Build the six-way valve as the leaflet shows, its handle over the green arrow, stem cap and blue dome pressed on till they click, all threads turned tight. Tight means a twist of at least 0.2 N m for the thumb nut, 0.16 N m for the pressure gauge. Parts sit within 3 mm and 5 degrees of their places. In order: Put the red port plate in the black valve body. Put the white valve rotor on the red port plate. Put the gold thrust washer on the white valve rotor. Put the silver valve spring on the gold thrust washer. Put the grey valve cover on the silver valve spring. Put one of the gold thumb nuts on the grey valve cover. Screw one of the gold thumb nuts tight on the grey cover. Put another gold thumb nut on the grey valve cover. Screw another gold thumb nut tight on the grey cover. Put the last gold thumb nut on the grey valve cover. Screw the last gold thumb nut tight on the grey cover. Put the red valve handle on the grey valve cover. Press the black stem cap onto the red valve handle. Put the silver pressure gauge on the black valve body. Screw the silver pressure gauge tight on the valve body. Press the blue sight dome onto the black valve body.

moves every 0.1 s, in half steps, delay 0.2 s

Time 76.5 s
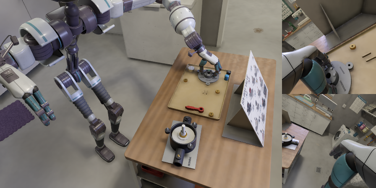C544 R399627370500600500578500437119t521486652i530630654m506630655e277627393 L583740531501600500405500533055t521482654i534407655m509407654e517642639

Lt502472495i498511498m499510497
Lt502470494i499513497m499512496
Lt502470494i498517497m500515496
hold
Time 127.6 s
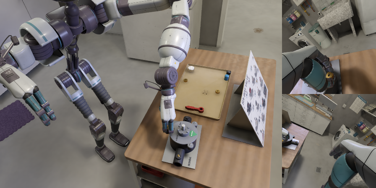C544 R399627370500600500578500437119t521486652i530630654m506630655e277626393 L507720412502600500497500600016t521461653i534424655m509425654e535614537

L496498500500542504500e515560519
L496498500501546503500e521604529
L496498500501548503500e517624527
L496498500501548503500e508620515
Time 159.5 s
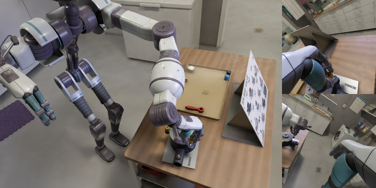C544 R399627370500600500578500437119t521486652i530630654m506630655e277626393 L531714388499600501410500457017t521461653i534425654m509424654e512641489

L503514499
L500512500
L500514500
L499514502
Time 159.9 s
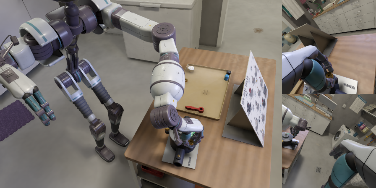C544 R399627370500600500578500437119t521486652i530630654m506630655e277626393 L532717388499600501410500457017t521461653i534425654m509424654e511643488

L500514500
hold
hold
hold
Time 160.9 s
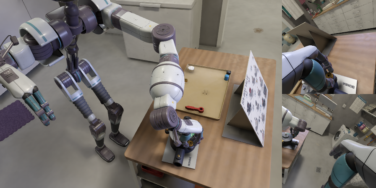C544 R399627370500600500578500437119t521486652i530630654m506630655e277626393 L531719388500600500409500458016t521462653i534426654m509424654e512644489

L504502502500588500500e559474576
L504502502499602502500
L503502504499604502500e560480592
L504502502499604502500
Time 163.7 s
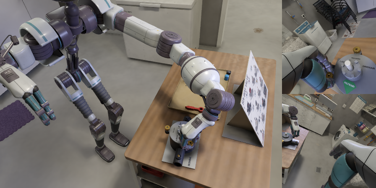C544 R399627370500600500578500437119t521486652i530630654m506630655e277626393 L532720388500600500586500551017t522461653i534425654m509424654e517660500

L502500501500452500500t500500499i500499500m500499500e541500564
L502500501500428500500t500501500i500498500m500498500
L501500503499418502500t500504500i500494500m500495500e550500594
L499500502496422503500i499494500m500495500
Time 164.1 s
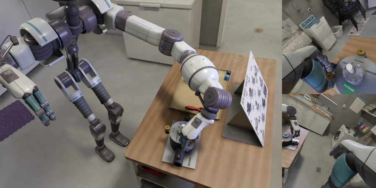C544 R399627370500600500578500437119t521486652i530630654m506630655e277626393 L532720388501600501575499566021t522464653i534423654m509423654e522660507

L497498501496428500500i499496500m500496500
L497500501497432501500t500501500e527468548
L498500499497434501500e522452532
L500500500498434499500
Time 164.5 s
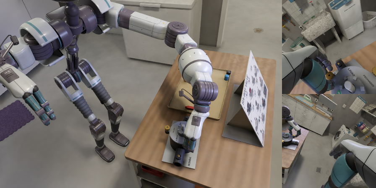C544 R399627370500600500578500437119t521486652i530630654m506630655e277626393 L532720388500600501530499595030t522467653i534417655m509418654e530659523

L499502502498434499500
L498500499498434499500
L500500500500430500500
L498500499501428498500e492492473
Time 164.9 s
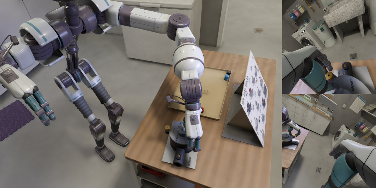C544 R399627370500600500578500437119t521486652i530630654m506630655e277626393 L532720388499600501483499599030t522467653i533417654m509417654e533651527

L498500499501420498500
L499498497502406496500
L499500497502394496500e461508419
L499500497502388496500
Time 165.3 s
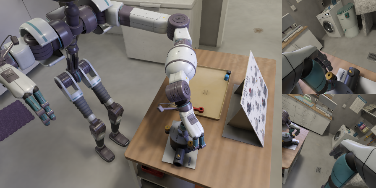C544 R399627370500600500578500437119t521486652i530630654m506630655e277626393 L532720388499600500437499577030t522467653i533417654m509417654e531650523

L501500498504386497500e437510395
L499500497504386497500
L499498497504386497500e414516388
L498500499505386498500
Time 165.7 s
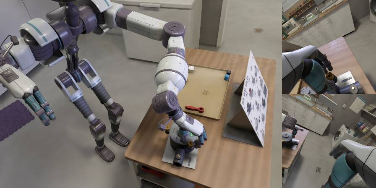C544 R399627370500600500578500437119t521486652i530630654m506630655e277627393 L532720388498600499401498512030t522467653i533417654m509417654e523653506

L496500500505400498500e410506401
L493502501505428498500e431492425
L495502502504460497500
L497498501503484499500e480488478
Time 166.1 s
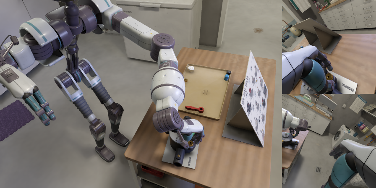C544 R399627370500600500578500437119t521486652i530630654m506630655e277626393 L532719388499600498416498445030t522468653i533417654m509417654e506656486

hold
hold
hold
hold
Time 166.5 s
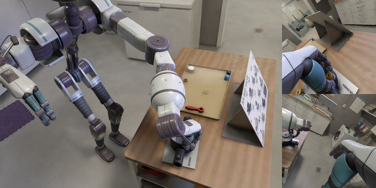C544 R399626370500600500578500437119t521486652i530630654m506630655e277626393 L531720388500600500433500426030t522468653i533417654m509417654e501654480

Lt500498500i500501500m500501500
L500500500500504500500t500495500i500504500m500505500e505490503
L500500500500506500500t500495500e509484505
L502500501500508500500t500495500i500504500m500505500e511484506
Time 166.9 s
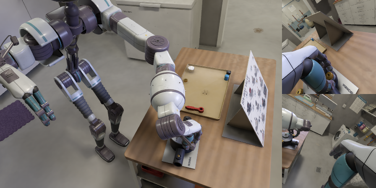C544 R399627370500600500578500437119t521486652i530630654m506630655e277626393 L531720388500600500433500426030t522467653i533417654m509417654e501654480

L500500500500516500500t500496500i500505500m500505500e518488514
L500498500500528500500t500501500m500505500
L502500501500558500500i500502500m500500499
L502500501499586502500t500494498m500502498e572478574
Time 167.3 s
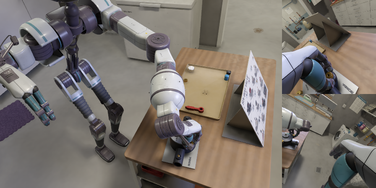C544 R399627370500600500578500437119t521486652i530630654m506630655e277627393 L531720388500600500428500431020t522463654i533422655m509423655e503651481

L501500503499600502500t500489498i500503499m500504498
L499498502497602501500t500485496i499505498m500506498
L499500502497602501500m500506498
L502500501498604504500m500507498
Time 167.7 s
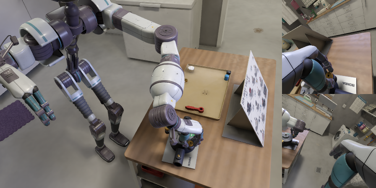C544 R399627370500600500578500437119t521486652i530630654m506630655e277626393 L531720388500600501405500468019t522463653i533423655m509424654e515647494

L502500501498604504500i499506499e555492594
L502500501496602503500
L502498501496596503500e535494575
L502500501498588504500
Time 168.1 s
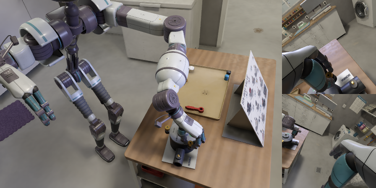C544 R399627370500600500578500437119t521486652i530630654m506630655e277626393 L531720388501600502408500540017t523461653i533424654m509424654e527645513

L501500498498578504500
L501500498498570504500e511504526
L501498498498564504500
L501498498498562504500
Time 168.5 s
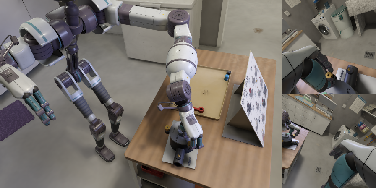C544 R399627370500600500578500437119t521486652i530630654m506630655e277626393 L531720388501600501452499588016t523461653i533424655m509424655e532644524

L501498498498562504500
L501498498498562504500
L501498498501564503500
L499498497502568501500e473558461
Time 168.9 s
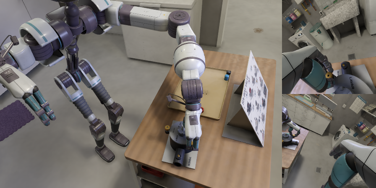C544 R399627370500600500578500437119t521486652i530630654m506630655e277627393 L531720388501600500502500600017t522461653i533425655m509425654e533647526

L499498497500572500500e462568447
L499498497499578502500
L499498497502584501500
L499498497503584499500
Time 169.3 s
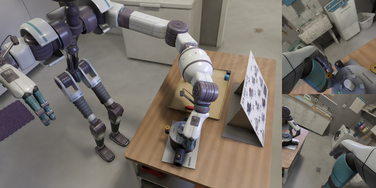C544 R399627370500600500578500437119t521486652i530630654m506630655e277627393 L532720388501600500548500588017t523462653i533425655m509425654e528659520

L499496497503556499500
L497496496504524502500
hold
L498498499503500499500
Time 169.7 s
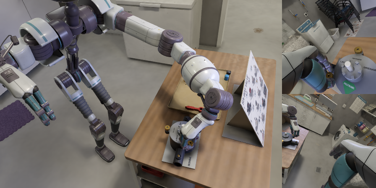C544 R399627370500600500578500437119t521486652i530630654m506630655e277626393 L532720388500600498584501554017t523462653i533425655m509425654e519660502

hold
Lt497487497i500504498m499505498
Lt498491498i500503499m500503499
L498498499500498500500t499497500i500501500m500501500
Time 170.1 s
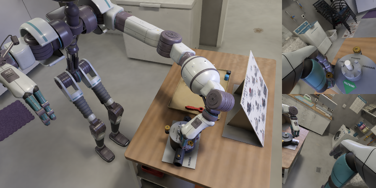C544 R399626370500600500578500437119t521486652i530630654m506630655e277626393 L532720388500600499587500550017t523462653i533425655m509425654e517659500

L499498497500494500500t501500500i499500501m501500500
L498498499500488500500i499499500m500499500
L498498499500476500500t500500499e522500532
L500500500500452500500t499500499i500498500m500498500e541498564
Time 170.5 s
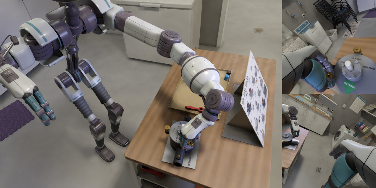C544 R399627370500600500578500437119t521486652i530630654m506630655e277626393 L531720388500600500586500551018t523463654i534424655m509425655e518659501

L501500503500428500500t500501499i500496500m500496500
L500502504499418502500t499503499i500493500m500493500e551496592
L498498504497422501500t499504500
L499498502497428501500t499502500i501497500
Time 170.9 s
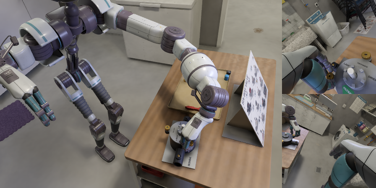C544 R399627370500600500578500437119t521486652i530630654m506630655e277626393 L532720388501600501565499576023t523466653i533422655m509423655e525659512

L498502499497432501500t499500500
L500502500497434501500t499498500e521454529
L500500500498436499500
L502498501498436499500
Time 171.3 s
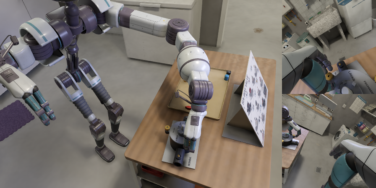C544 R399627370500600500578500437119t521486652i530630654m506630655e277626393 L531720388500600501518499598031t522468653i534417655m509417655e531655525

L497502501500434500500e502478496
L500502500501430498500
L501498498501426498500
L500502500501418498500e483502459
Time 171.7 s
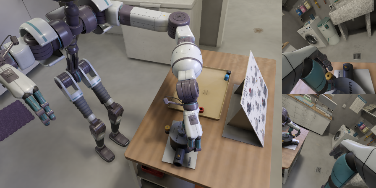C544 R399627370500600500578500437119t521486652i530630654m506630655e277626393 L531720388499600500473500596030t521467653i534417655m509417655e533648527

L500502500501404498500
L499500497502394496500e461506419
L501502498504388497500
L502498496504386497500e437510392
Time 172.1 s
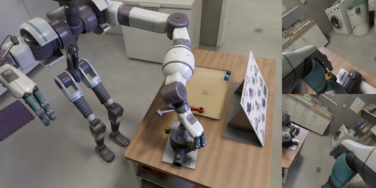C544 R399626370500600500578500437119t521486652i530630654m506630655e277626393 L531720388498600499424499565030t521467653i534417655m509417655e530648520

L499500497504386497500
L498498499506386497500
L497502501505386498500e406522390
L497500501505400498500
